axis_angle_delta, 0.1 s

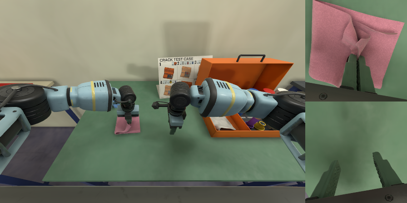R 425 -91 111, 2 2 -100, 100 0 2, 56. L 507 142 35, -1 11 -99, 11 -99 -11, 2. Base. Head 0 44. Camera 149 0 549, 72 0 -70, 0 -100 0

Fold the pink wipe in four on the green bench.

right position: 0.0 0.0 0.0
left position: 0.1 -0.8 -0.8; rotation: 0.17 -0.79 -0.59 0.1; gripper: 0.1
base: 0.0 0.0 0.0
head: 0.0 0.1
